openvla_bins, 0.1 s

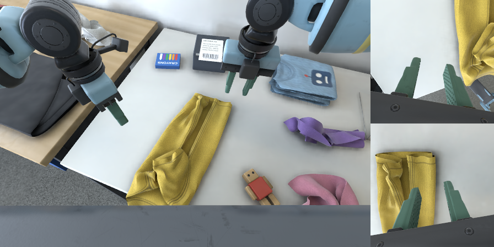R 135 -91 476, -3 52 85, 98 16 -6, 35. L -159 -21 433, 16 59 79, 61 57 -55, 35. Base. Head 0 58. Camera 1253, 0 -52 -85

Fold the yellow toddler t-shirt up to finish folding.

129 128 129 129 120 120 80 134 122 132 128 135 136 81 128 128 128 128 128
